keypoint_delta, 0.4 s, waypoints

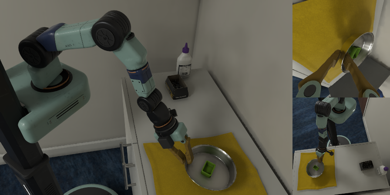R 119 615 433, 49 84 -24, 76 -55 -36, 5. Camera 679, 0 65 76, 100 0 0

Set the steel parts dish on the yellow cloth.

R501502497505497498498502501
